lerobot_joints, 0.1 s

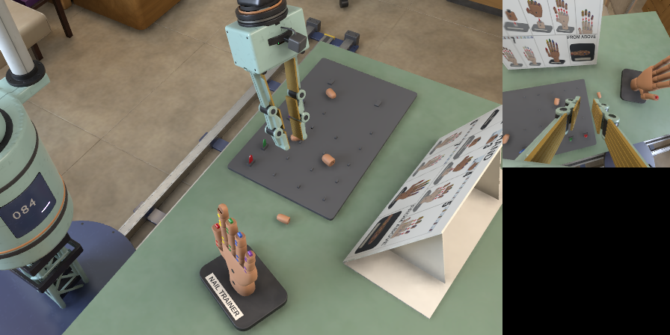R joints -39 29 122 138 -26 -84, 613 347 190, 31 -12 -94, -33 -94 2, 32. Torso joints 121. Base. Camera 972 -275 968, -37 51 -78, 84 55 -5
{"j1.pos": -39.1, "j2.pos": 28.5, "j3.pos": 122.5, "j4.pos": 137.6, "j5.pos": -25.5, "j6.pos": -83.8, "grip.pos": 18, "t1.pos": 120.8, "forward.pos": 0.0, "left.pos": 0.0, "turn_left.pos": 0.0}

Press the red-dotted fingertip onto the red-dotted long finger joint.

{"j1.pos": -41.8, "j2.pos": 32.5, "j3.pos": 120.1, "j4.pos": 135.6, "j5.pos": -23.8, "j6.pos": -79.7, "grip.pos": 18, "t1.pos": 120.7, "forward.pos": 0.0, "left.pos": 0.1, "turn_left.pos": 0.0}
